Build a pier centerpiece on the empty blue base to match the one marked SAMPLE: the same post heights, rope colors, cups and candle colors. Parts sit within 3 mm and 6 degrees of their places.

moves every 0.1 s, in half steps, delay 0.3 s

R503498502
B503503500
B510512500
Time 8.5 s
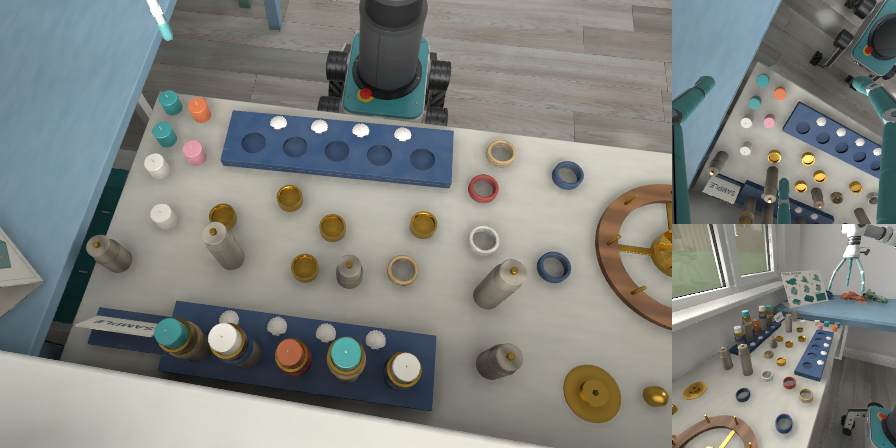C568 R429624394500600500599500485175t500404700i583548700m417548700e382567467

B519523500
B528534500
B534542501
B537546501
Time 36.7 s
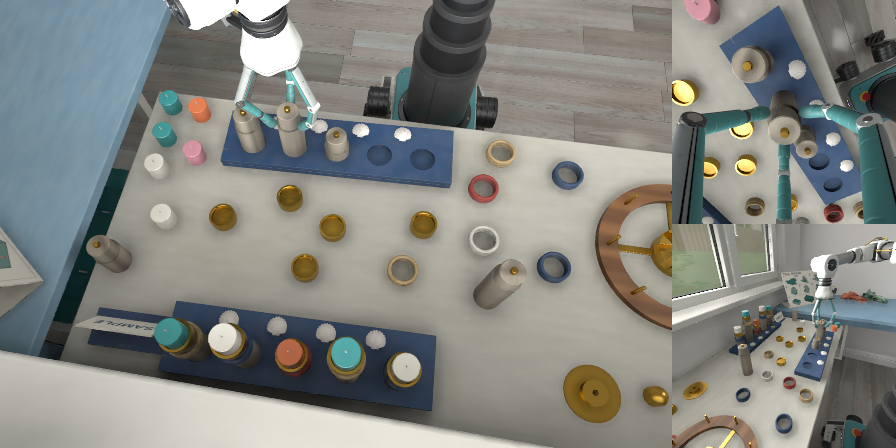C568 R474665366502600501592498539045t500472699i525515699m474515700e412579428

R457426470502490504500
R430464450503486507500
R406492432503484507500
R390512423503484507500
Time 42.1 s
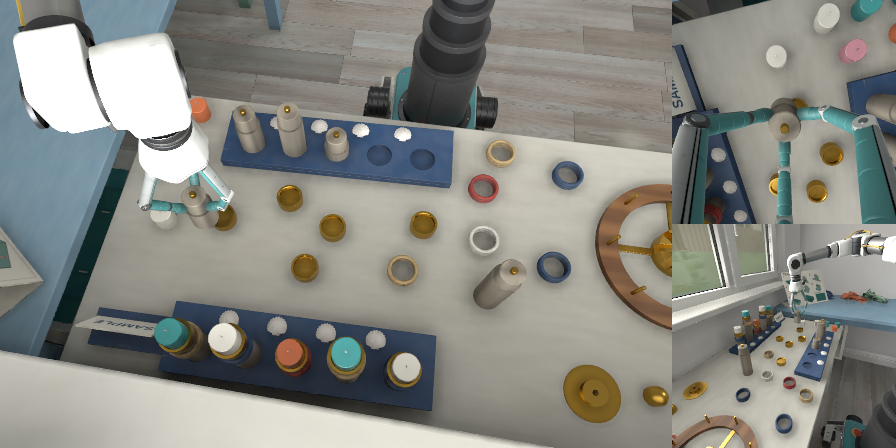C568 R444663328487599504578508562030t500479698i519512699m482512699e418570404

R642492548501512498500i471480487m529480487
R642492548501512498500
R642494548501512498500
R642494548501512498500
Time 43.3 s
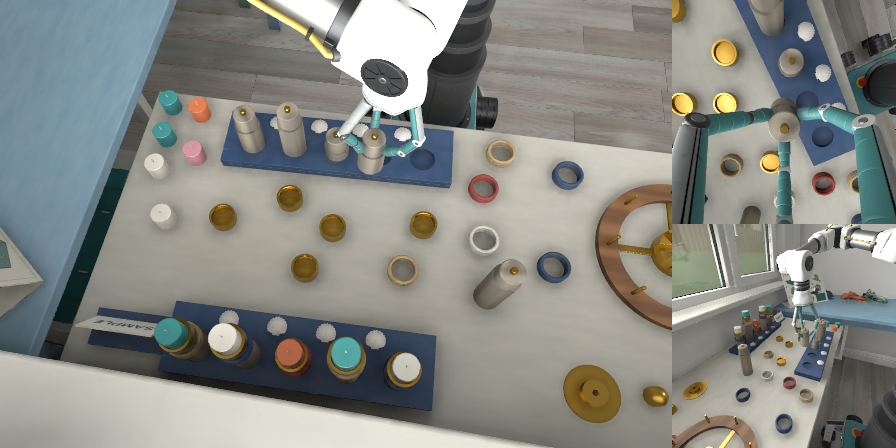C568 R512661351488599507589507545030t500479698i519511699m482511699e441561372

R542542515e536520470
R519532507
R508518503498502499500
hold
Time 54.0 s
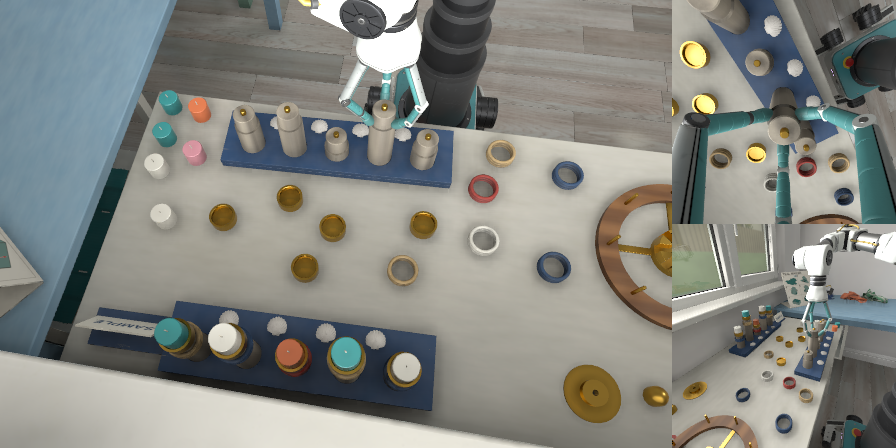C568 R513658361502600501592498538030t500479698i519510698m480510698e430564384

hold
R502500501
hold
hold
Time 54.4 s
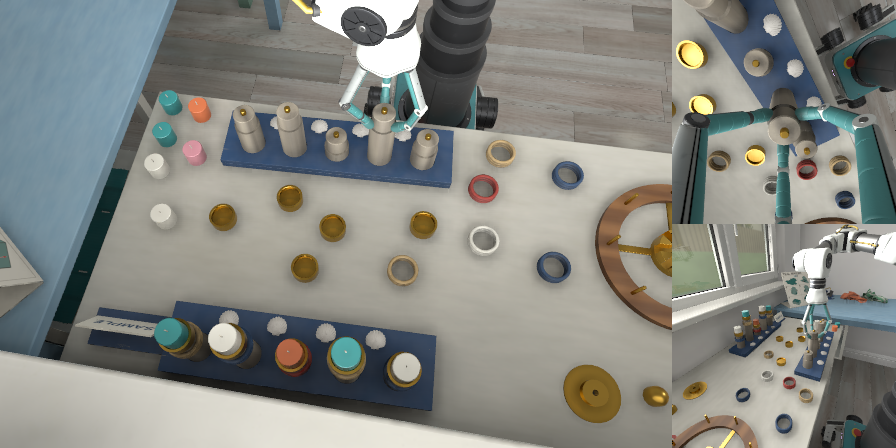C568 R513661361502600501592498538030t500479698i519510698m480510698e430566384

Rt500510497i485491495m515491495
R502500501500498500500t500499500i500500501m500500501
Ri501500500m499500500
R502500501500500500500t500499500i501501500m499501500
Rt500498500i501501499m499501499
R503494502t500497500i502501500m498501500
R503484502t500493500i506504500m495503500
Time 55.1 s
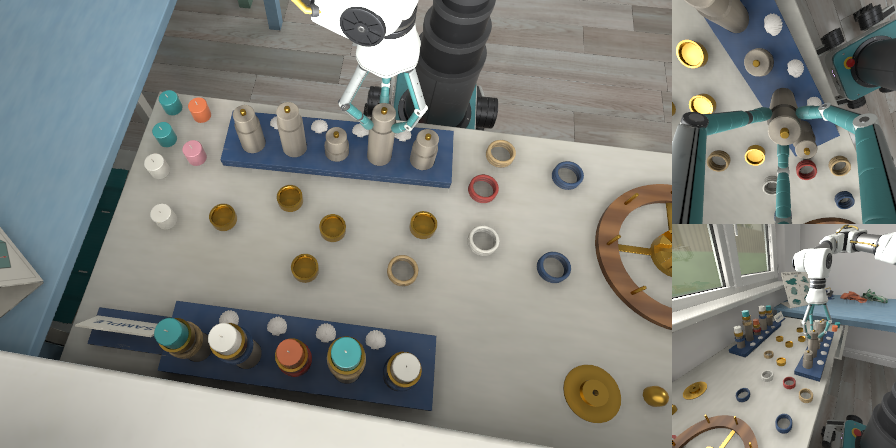C568 R513661361502600501592498539034t500477698i521511699m478511699e430566384

R503468502t500494501i506504501m495503501
R504438500t500495501m496503501
R507412500499498502500e496458521
R522416495499496502500
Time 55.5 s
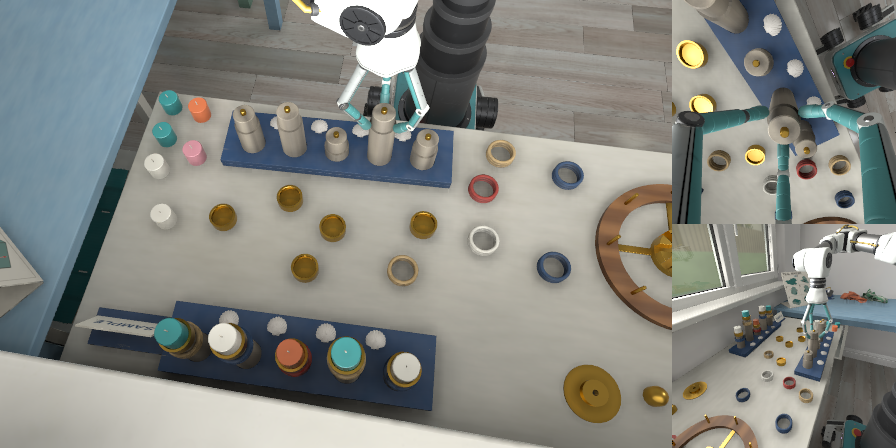C568 R513660361502600501592498538045t500471698i525514699m475514699e430566384

R538442489499494502500t500497500i503502500m498502500
R565490480500492500500t500493500i506504500m494504500
R586532470500490500500
R604562464499490502500
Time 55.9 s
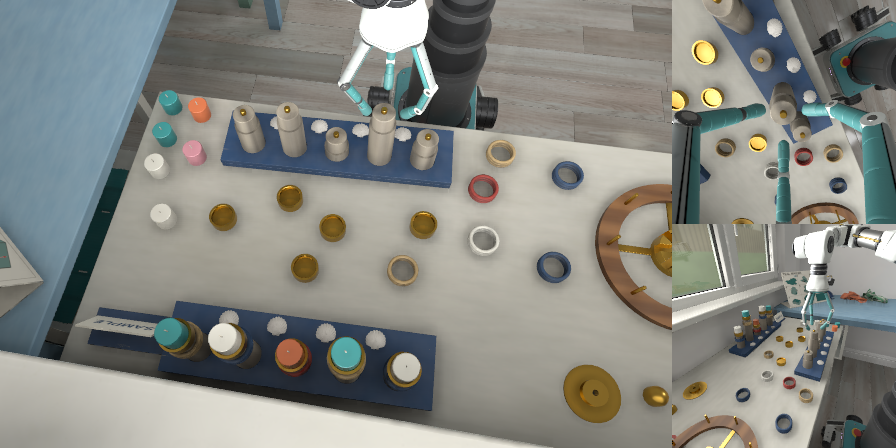C568 R515648360502600500592498540051t500468699i528516699m472516700e430560386

R610576461499488502500e603524390
R615580462497488501500e608528398
R615582462498488499500
R615582462498488499500
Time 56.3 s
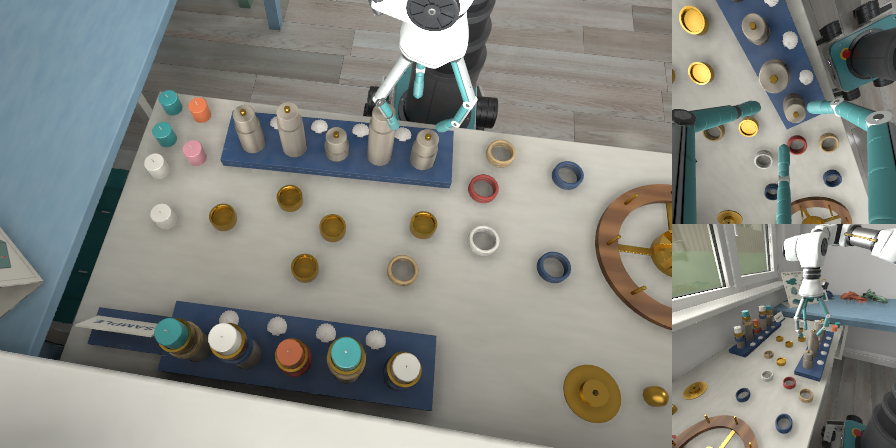C568 R528653355501600501590499544064t500461699i533519699m467519700e441559373

R612584462498488499500
R600590467497488501500
R581592474497488501500
R553580484
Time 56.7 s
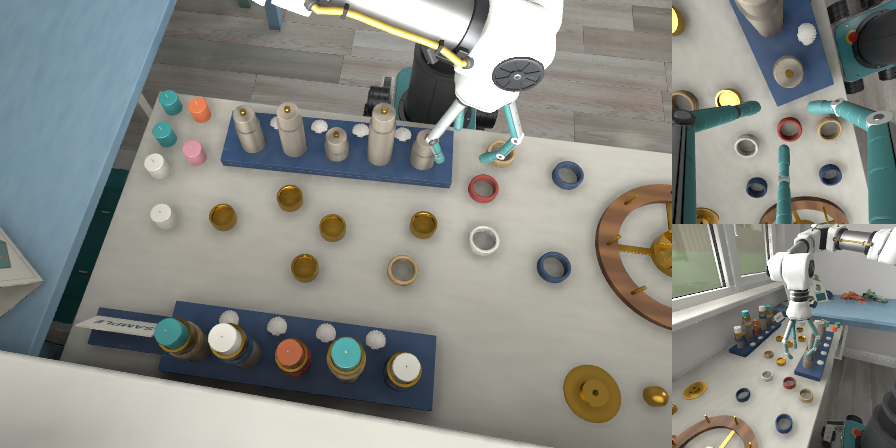C568 R546666349500600501586499550064t500461699i533520699m466519700e460564356

R529560492498494499500
R513534499e512518493
R504516500
hold
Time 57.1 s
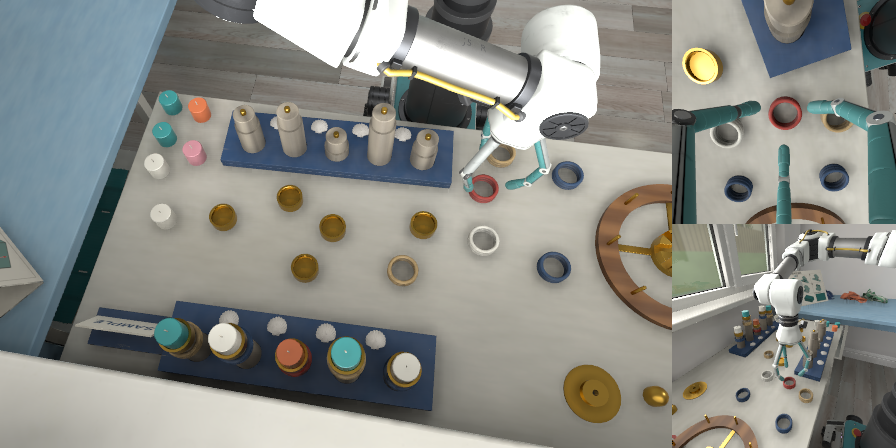C568 R558680344499600500583500555064t500461699i533520699m466519700e476574347

hold
hold
hold
hold
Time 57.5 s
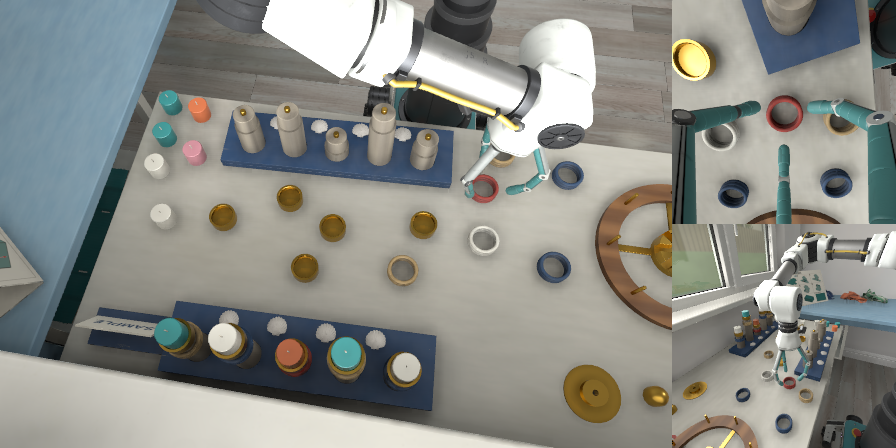C568 R559684344500600500583500556064t500461699i533520699m466519700e478576346

R501516503
R501532503t500502500i498498500m502499500
R501540503t500504500i496497500m504497500
R502534501t500507500i494496500m507496500
Rt500504500i496498500m505497500
R502508501500498500500t500504500i496498500m505498500
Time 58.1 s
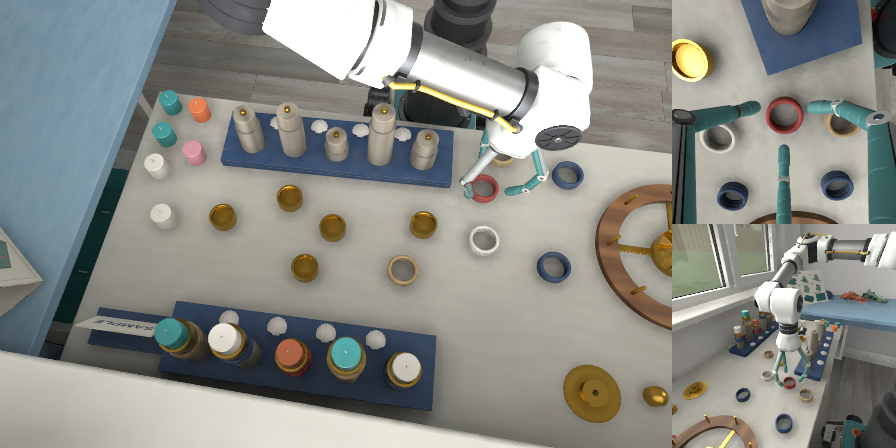C568 R559686344500600500583500556064t500462699i533519699m467519700e478577346

Rt500504500i496498500m504498500
R502500501499500502500t500504500
R502498501t500502500i496498499m504497499
R502496501t500506498i490494497m511494497
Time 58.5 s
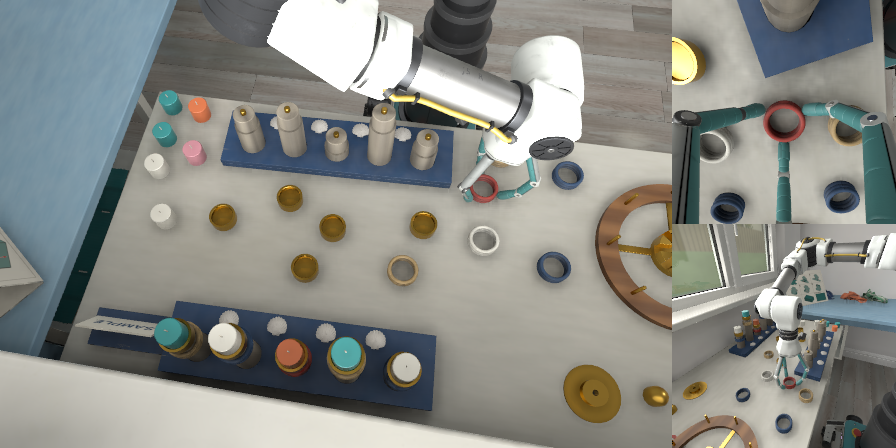C568 R559690344500600500583500556050t500468699i527516699m473515700e479580346

R501484503t500511497i484491495m516491495
R501468503500502500500t500512497m517491495
R498434503
R491402506500506500500
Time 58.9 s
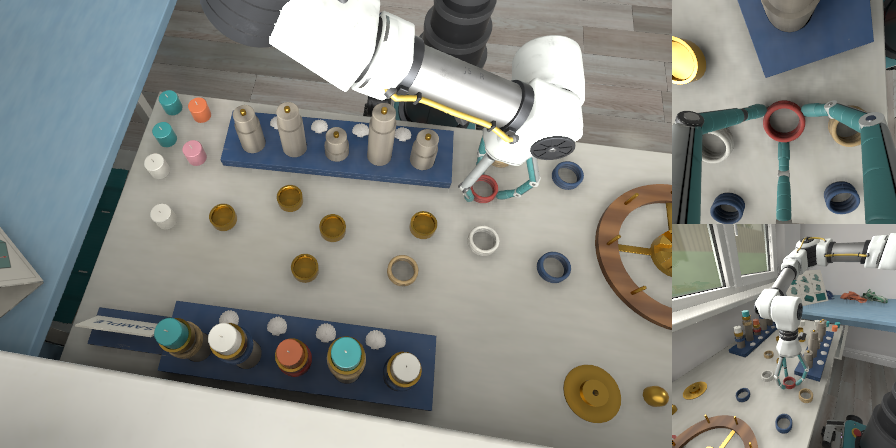C568 R559690344500600500583501556047t500470699i526515699m474515700e479580346

R479376510500506500500
R465366513500508500500e441420536
R446370518500508500500e427420548
R430376524500508500500
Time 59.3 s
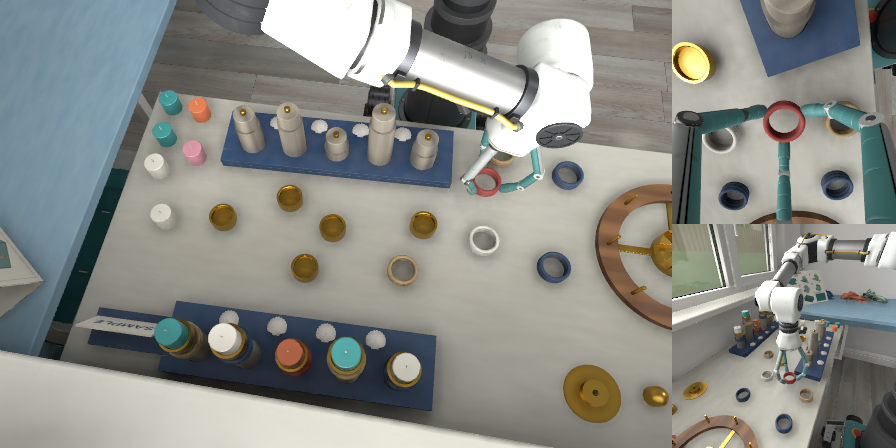C568 R558682344500600500583500555045t500471699i526515699m475515699e477575347

R411390531502508501500
R397404534502508501500
R385420538502508501500
R378432538502506501500
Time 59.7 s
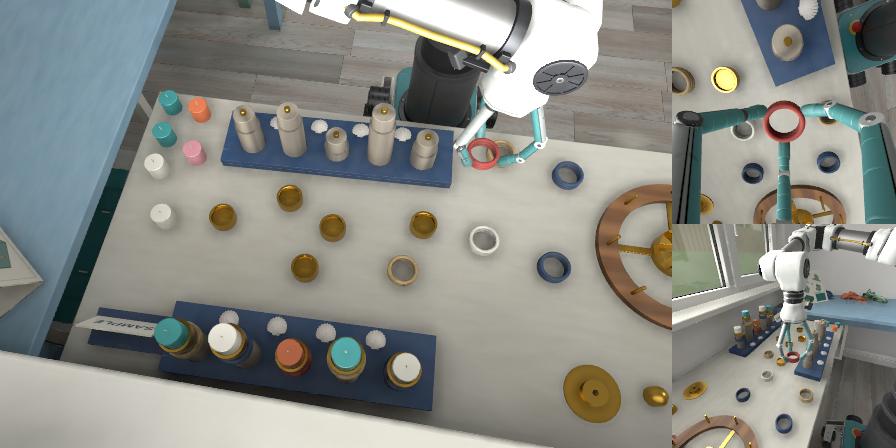C568 R551661346500600499586500552045t500471699i526515699m475515699e466562354

R374442541502506501500
R372450541501508503500e383504627
R370466543501508503500e387516636
R373486542501508503500e397528638
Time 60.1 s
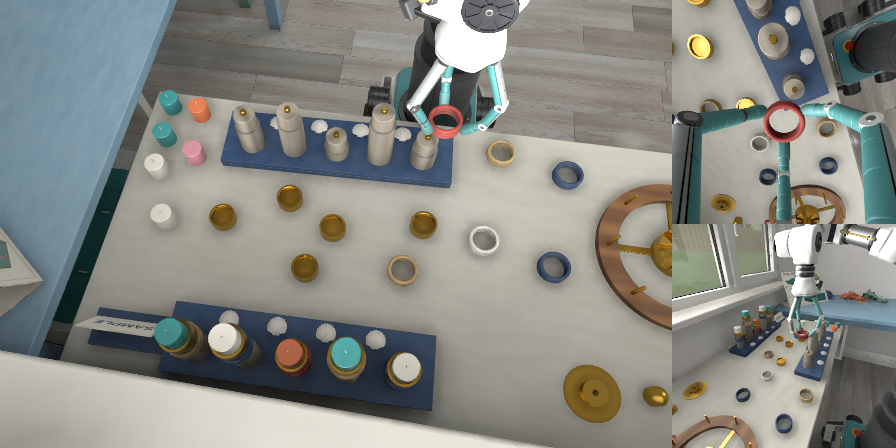C568 R533647352501600499588500548045t500471699i526515699m475515699e447556368

R383522539502508501500
R399556532502508501500
R423594527502508501500
R446616518501506503500
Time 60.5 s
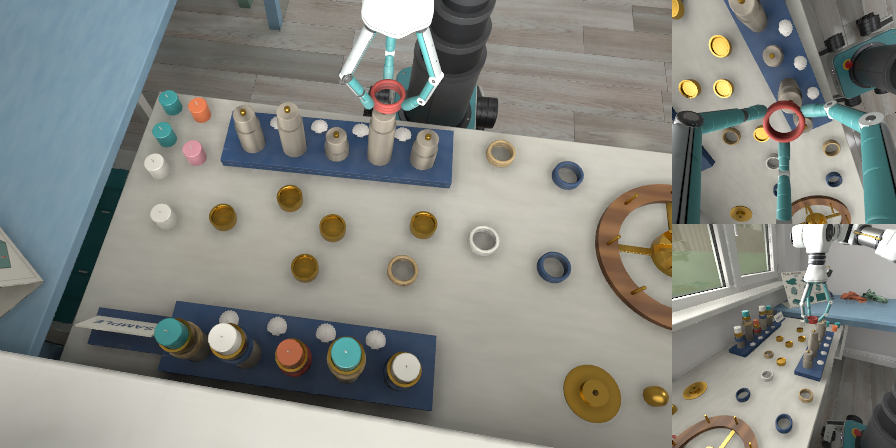C568 R511641358501600499590500544045t500471699i526515699m475515699e428558389

R469620511501506503500
R486610507499506502500e491544506
R495582504e499528497
R501552503
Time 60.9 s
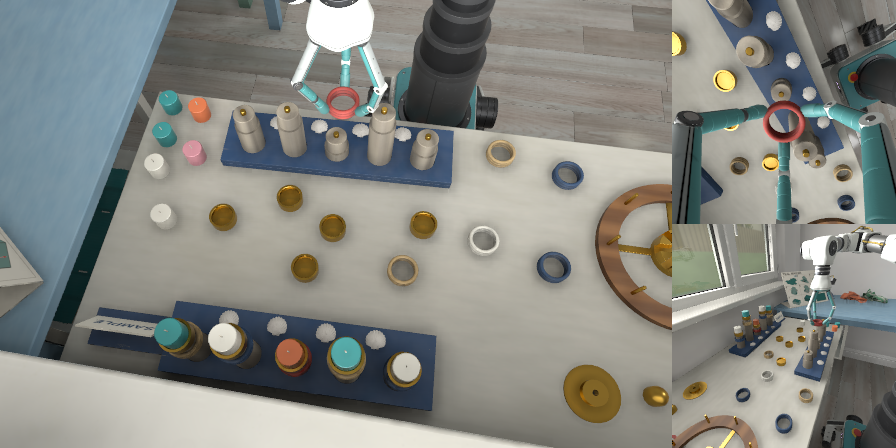C568 R496653363501600500592499540045t500471699i526515699m475515699e419568403

R502526501
Rm515490495
hold
hold
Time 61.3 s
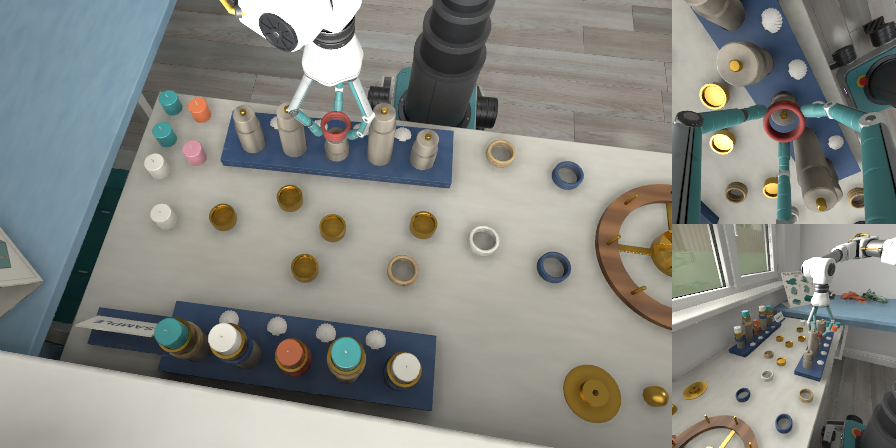C568 R494669363500600500593500538045t500471699i526515699m475515699e418574403

hold
R503502502
R503506502
R503514502
R502522501
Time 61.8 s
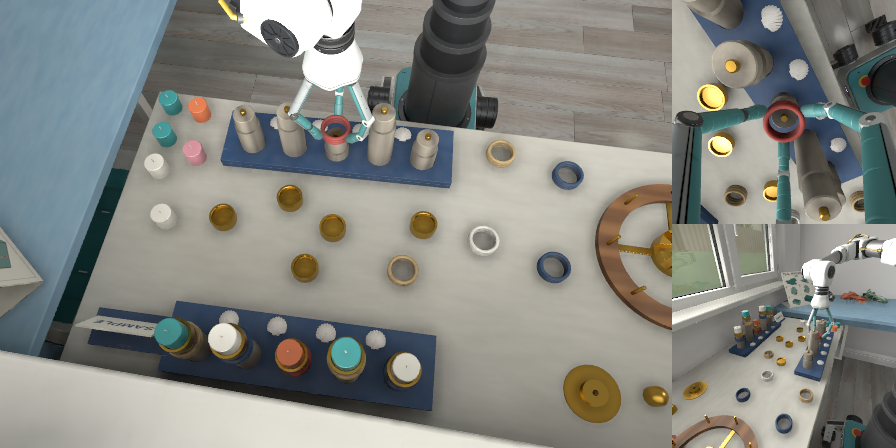C568 R494670363500600500593500538045t500471699i525515699m475514699e418574402

R502532501
R503538499
R502538501
R502532501
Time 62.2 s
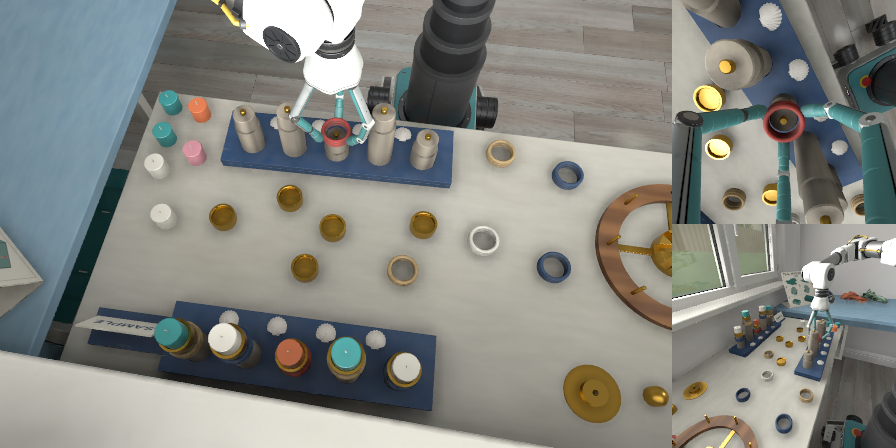C568 R494673363500600500593500538045t500471699i525515699m475514699e418575402

R502520501
hold
hold
hold
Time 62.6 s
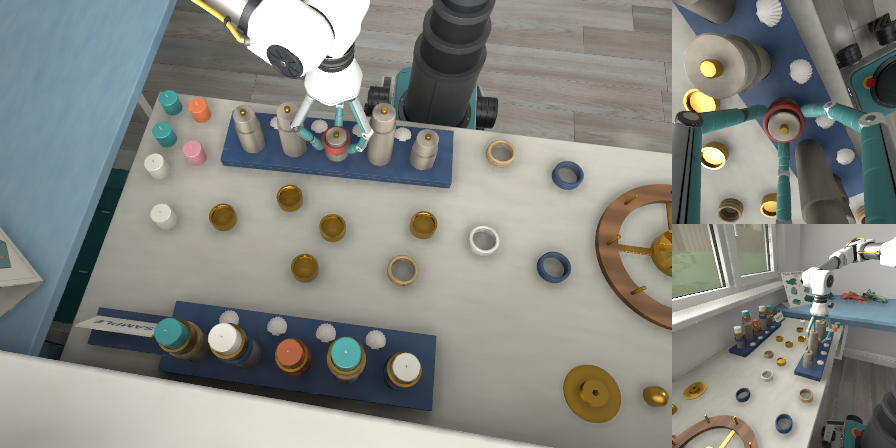C568 R494679363500600500593500538045t500471699i525515699m475514699e419578400

Rt500508498i488494497m512493497
R503498502500498500500t500503499i496498499m504498499
Rt500499500i501500500m499500500
R503498502500500500500t500499500i501501500m499501500
Rt500498500i501501500m499501500
R502494501t500498500i502501500m498501500
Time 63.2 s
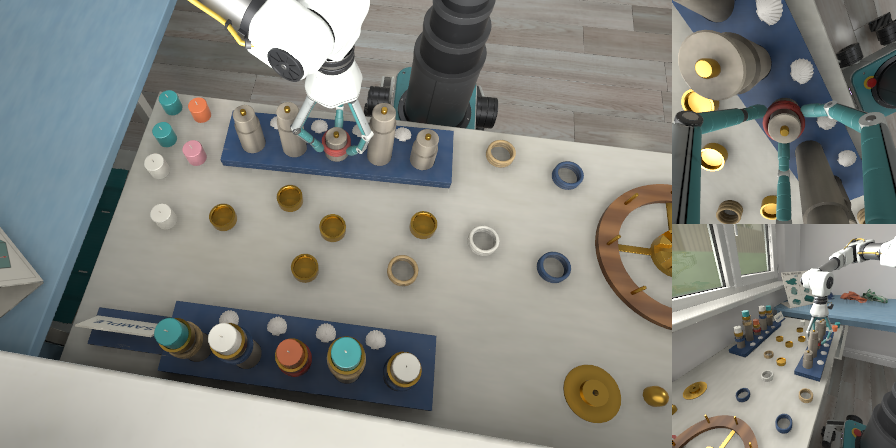C568 R494680363500600500592500538046t500470699i526515699m475514699e419578400

R502482501t500495500i505503500m494503500
R502464501t500494500i506503500m494504500
R503430502e495476523
R503396502t500498501e491462532
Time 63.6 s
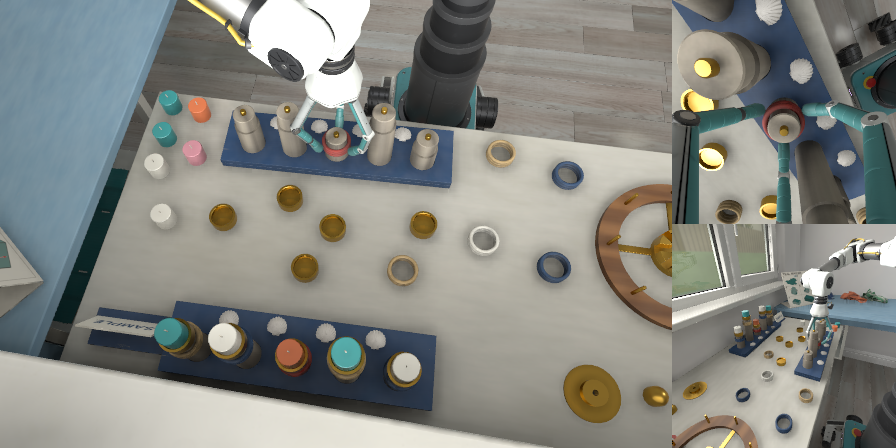C568 R494680363500600500592500538052t500467699i528516699m472516699e419578400

R506368502499498502500
R511358502500496500500
R532364499502494501500
R555384495502492501500i500501501e525442464
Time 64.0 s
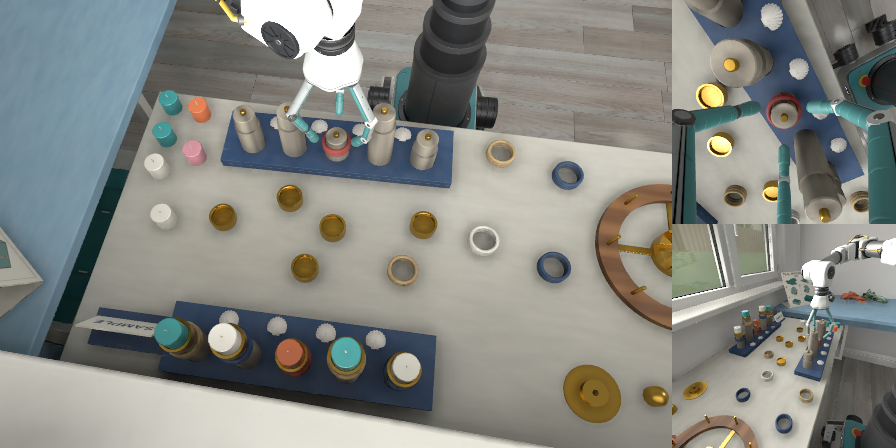C568 R494668363500600499592500538064t500461699i533519699m467519699e418575402

R590426489502490501500e550438418
R618466486502490501500
R637502483500490500500
R646522484500490500500
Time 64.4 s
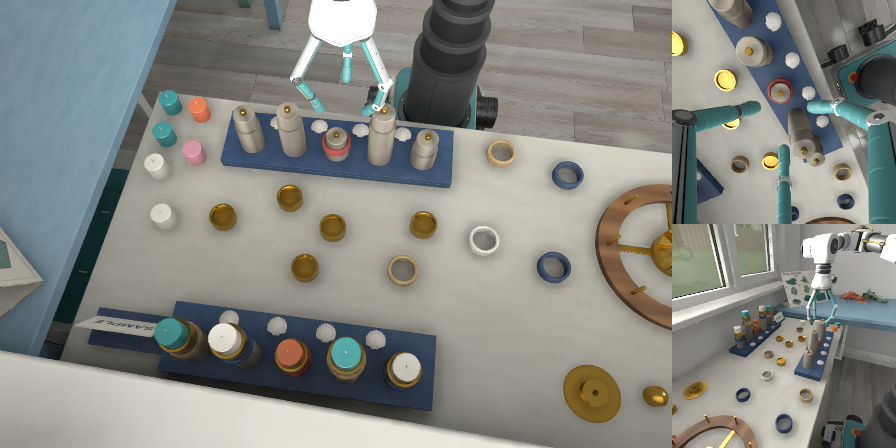C568 R499648362500600499591500541064t500462700i534519699m467519699e420566402

R648530483500490500500
R650534484501490498500e627496372
R650534484499490497500e632498387
R650534484499488497500
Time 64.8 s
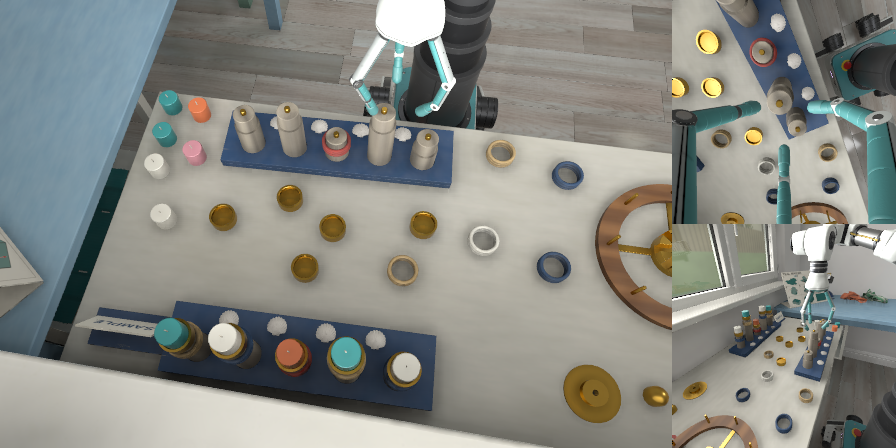C568 R521647360499600500589501546064t500462700i533520700m467519699e434558381

R649534486499488497500
R648534483499490497500
R648534483499490497500
R648534483498490499500
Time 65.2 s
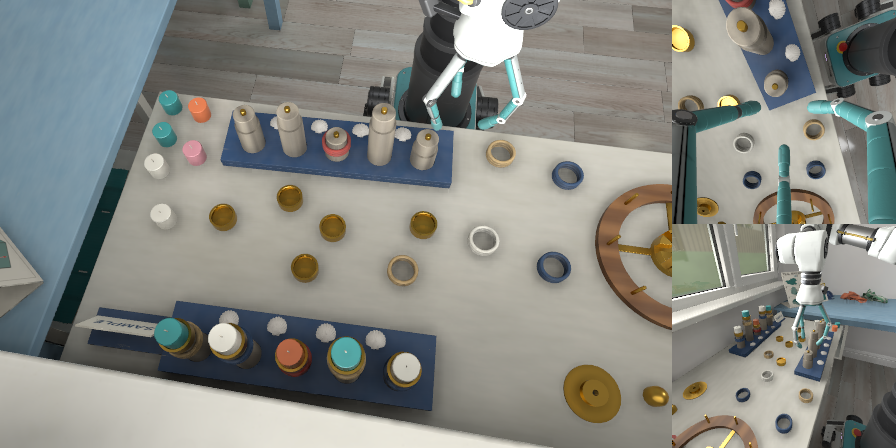C568 R545653357499600500586501552064t500462700i533520700m467519699e457557360

R648534483498488499500
R647536485498488499500e641530465
R640550485498490499500
R628566485498490499500
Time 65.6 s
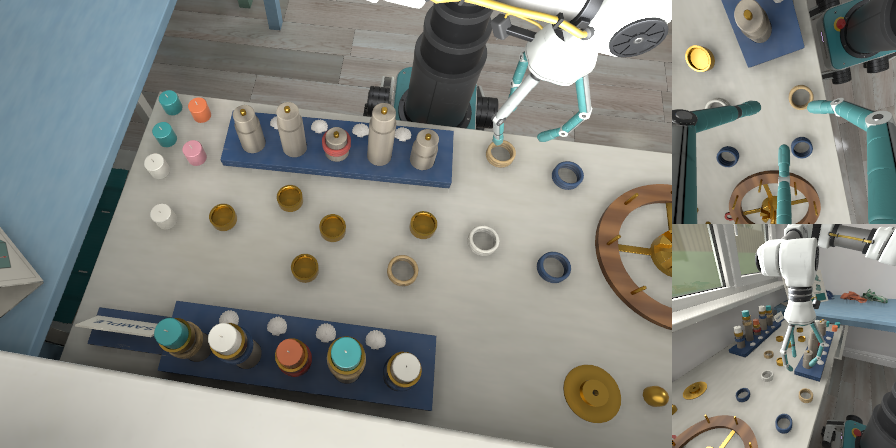C568 R568659354499600501583500556064t500462700i533520700m467519699e481561348

R602590489499490497500
R574604493499490497500
R542596498
R519572500498494499500
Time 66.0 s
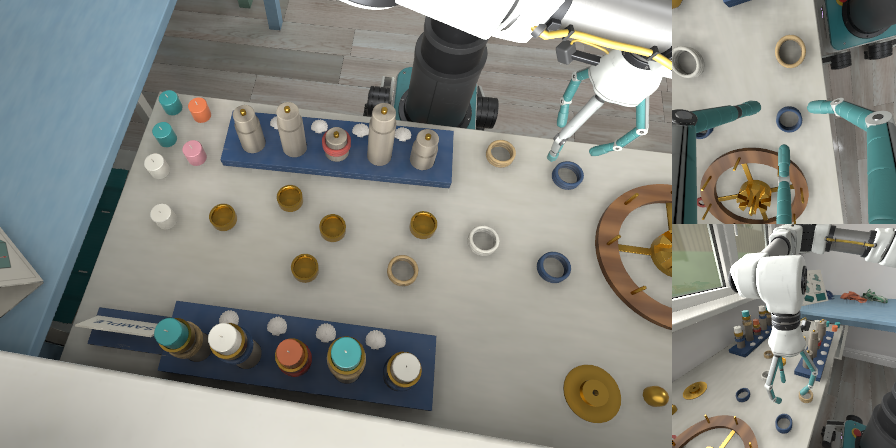C568 R591668351499600500579501561064t500462700i533520700m467519699e505567343

R506540502
R502518501
R502506501498500499500
R502500501
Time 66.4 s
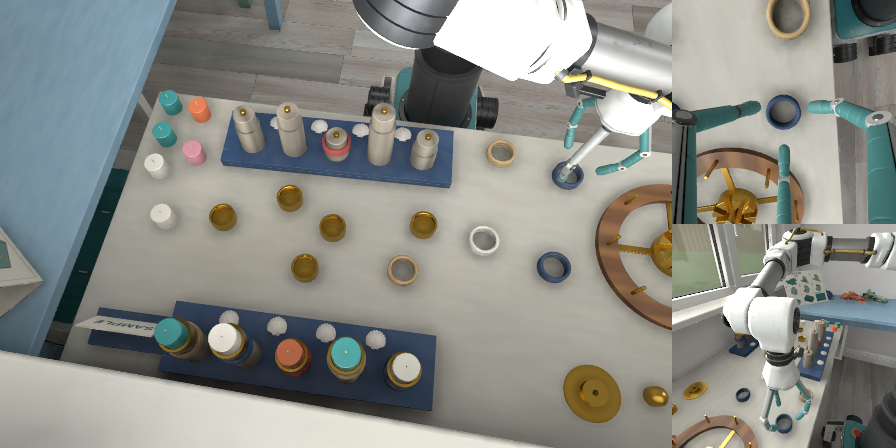C568 R598682350499600501576500565064t500462700i533520700m467519699e515577342

hold
hold
hold
hold
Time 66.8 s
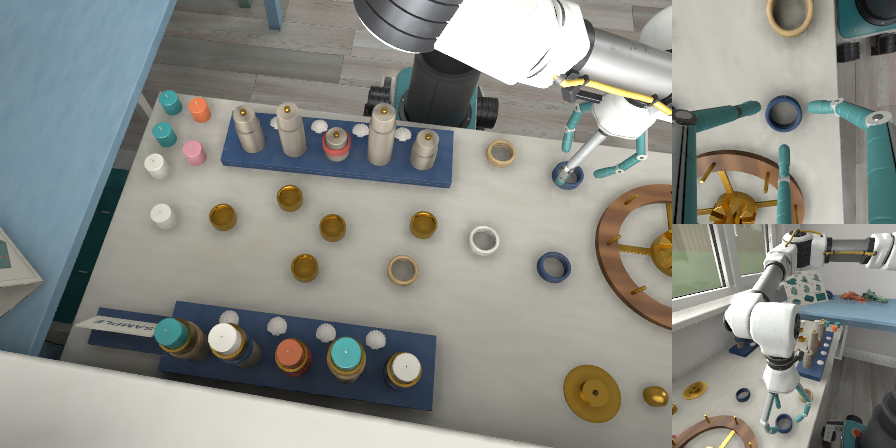C568 R598684350500600500576500565064t500462700i533520700m467519699e516579342

R499498502
hold
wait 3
R502516501
R501534503t500503500i497498500m502499500
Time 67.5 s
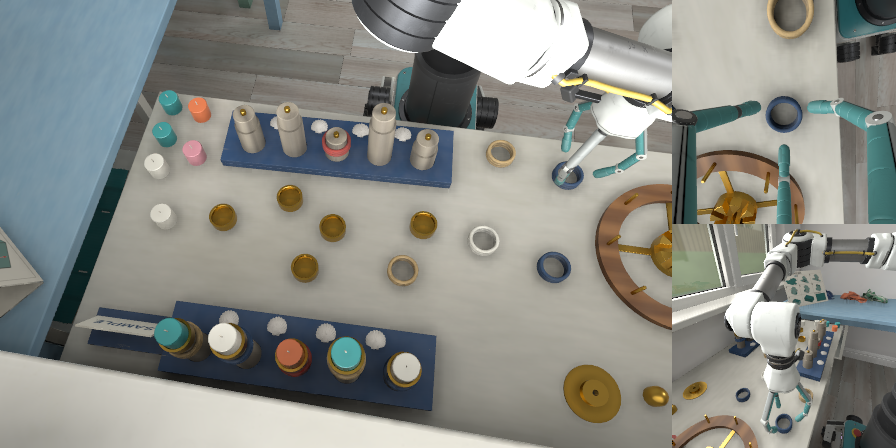C568 R597684350500600500576500565064t500462700i533520700m467519699e515578342

R501542503t500505500i496497500m504497500
R501534503t500507500i494496500m506496501
R501520503m504498500
R502508501500498500500t500505500i495497500m504498500
Rt500503499i497498499m503498499
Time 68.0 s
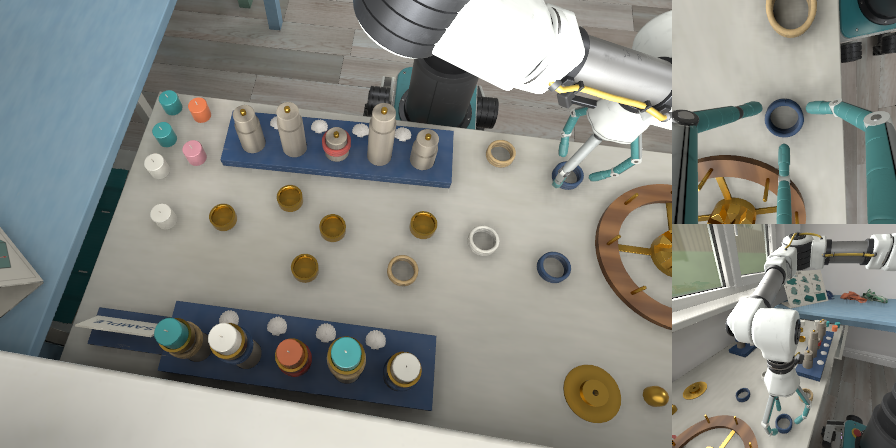C568 R597688350500600500576500565059t500464700i531518700m469518699e516581342

R502500501500500500500t500507498i491495497m509494498
R502498501500502500500t500511497i486492496m515491496
R502496501t500513497i485491496m517490496
R502484501500502500500
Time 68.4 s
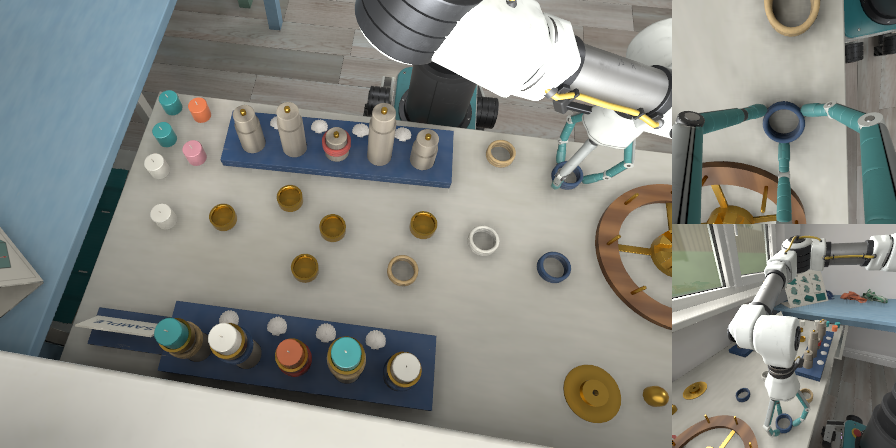C568 R597690350500600500576500565048t500470700i526515700m473516700e516582342

R499468502500502500500
R482438503500506500500
R460414507500510500500i485492496m515490495
R426410512500514500500
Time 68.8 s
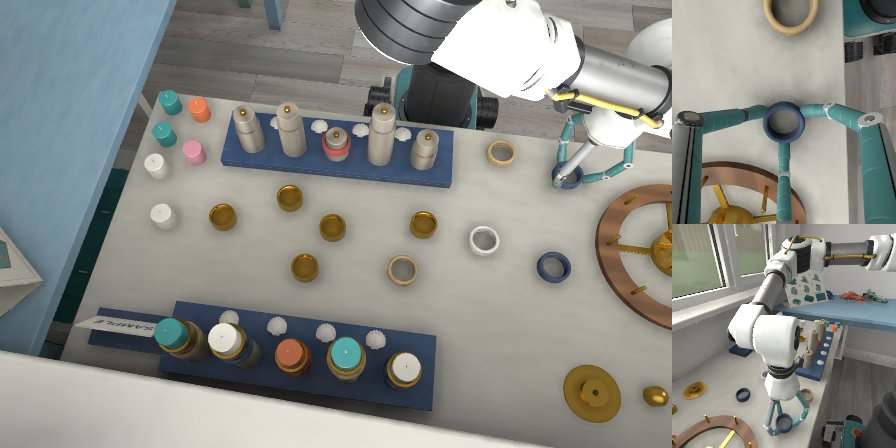C568 R597690350500600500576500565045t500471699i525514699m474515699e516582342

R397418517500516500500e391434511
R375434517500518500500e374440519
R364442520502518501500
R361450520502518501500
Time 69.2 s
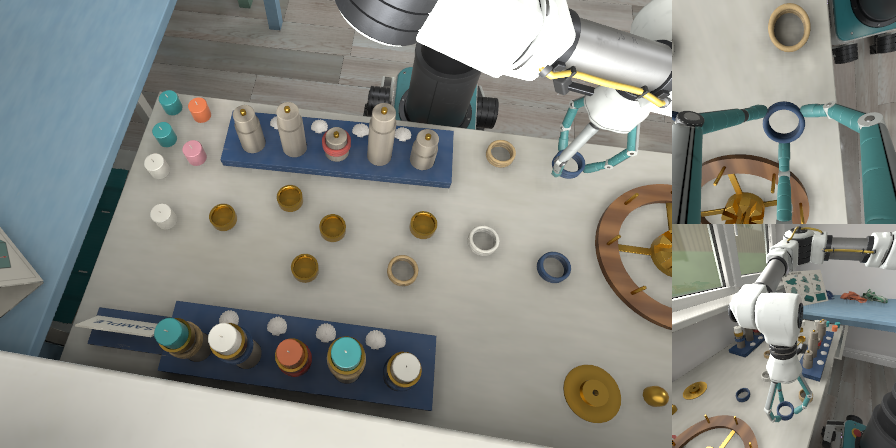C568 R592679351500600500579500561045t500471699i525514699m474515699e509575342

R360452522502518501500
R361454520501516503500
R361454520501516503500
R361460520501516503500e354474580
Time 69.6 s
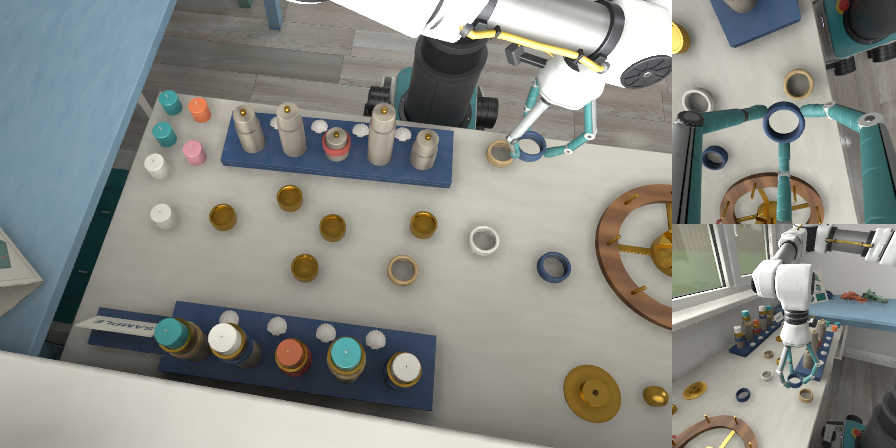C568 R571669353501600500585499553045t500471699i525514699m474515699e487565345

R367470519501516503500e365484585
R395496516502514501500e395498571
R430518512502512501500e433514545
R464530508
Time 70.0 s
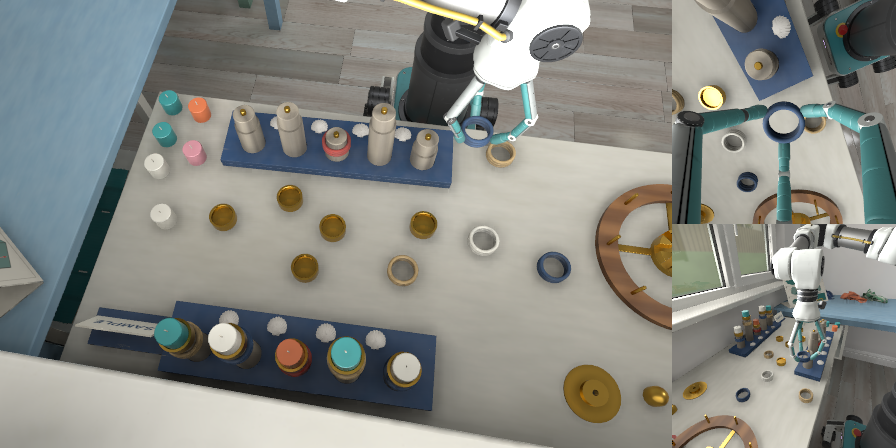C568 R548662356501600499589500545045t500471699i525514699m474515699e463560355

R486530503
hold
hold
R503500502499500502500
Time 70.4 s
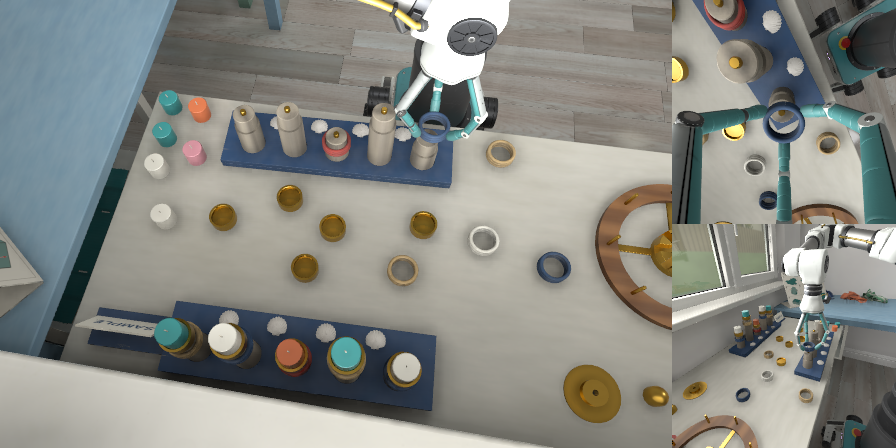C568 R533663358501600500592499538045t500471699i525514699m474515699e450561364

hold
hold
hold
R501500503
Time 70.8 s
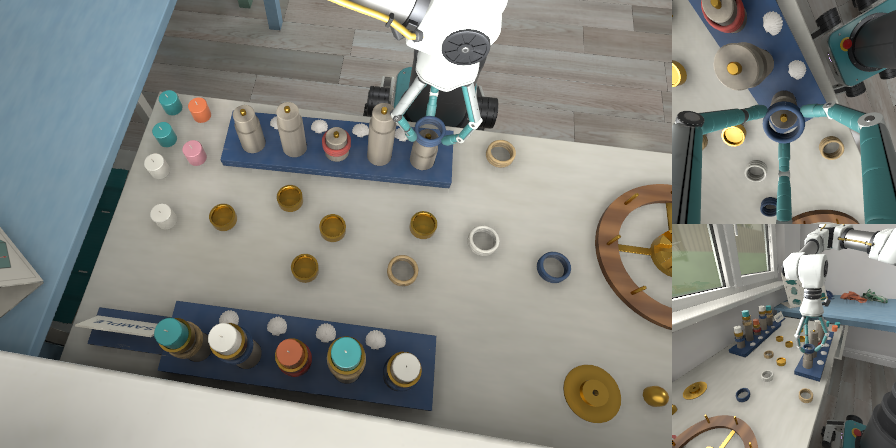C568 R532665358500600500593500538045t500471699i525514699m474515699e450562364

R501504503
R501508503
R501512503
R502512501
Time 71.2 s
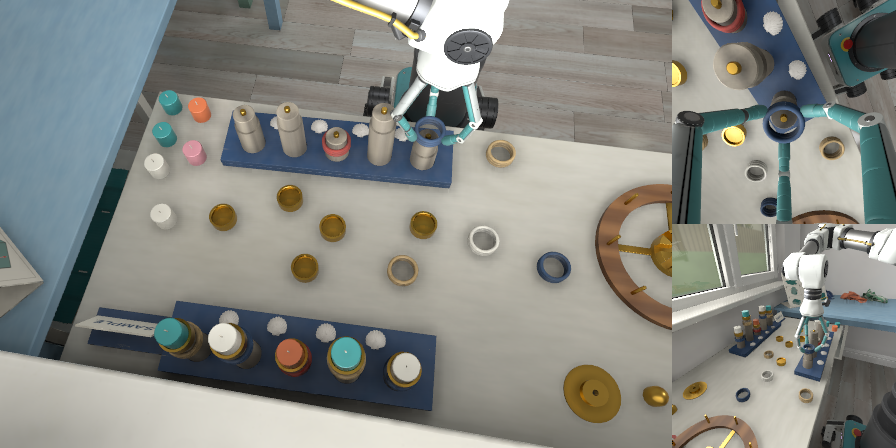C568 R532665358500600500593500538045t500471699i525514699m474515699e450562364

R502514501
R502512501
R502514501
R502514501
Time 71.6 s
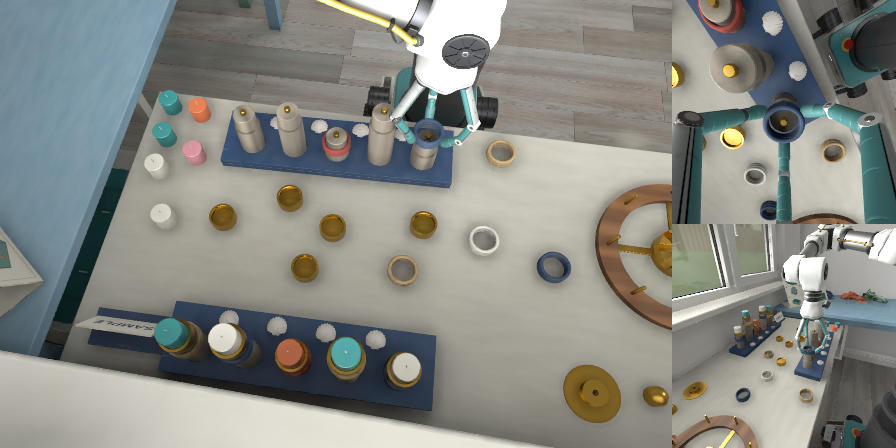C568 R532667358500600500593500538045t500471699i525514699m474515699e450563363

R503514502
R503512502
R502512501
R502512501
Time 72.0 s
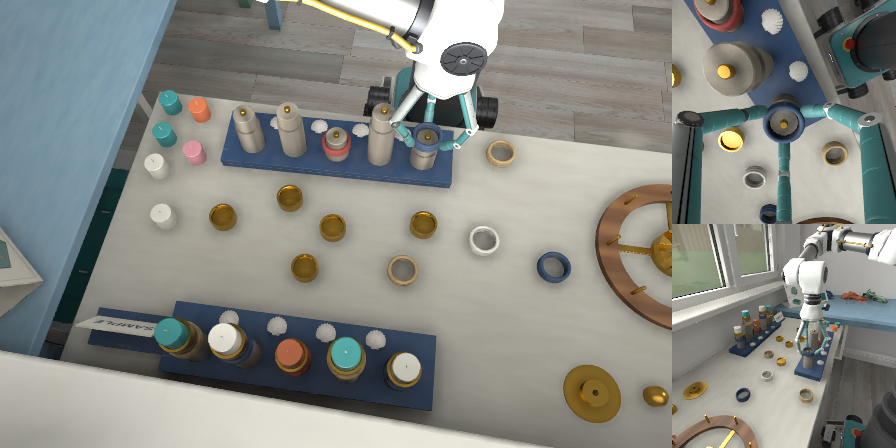C568 R532670358500600500593500538045t500471699i525514699m474515699e450565363

R502514501t500511497m515489495
R503514502
R502514501
R502510501
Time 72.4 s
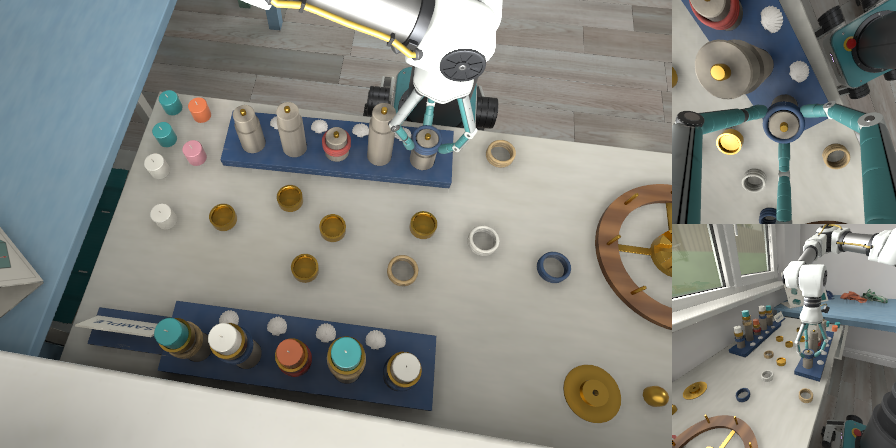C568 R532672358500600500593500538045t500471699i525514699m474515699e451566362

hold
hold
hold
R502498501500498500500t500508499i490494498m512492497
